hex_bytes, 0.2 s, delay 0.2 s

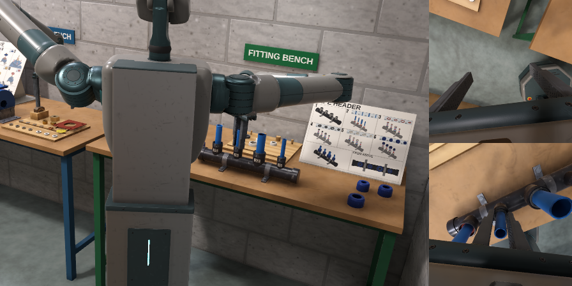R 145 607 1622, 0 100 0, 54 0 -84, 28. L -620 539 1746, 0 100 0, 100 0 6, 128. Base. Camera 717, 3 35 94, 100 -8 0

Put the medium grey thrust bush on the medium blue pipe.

8038027D1800800800AD8800800800800800800000800800800
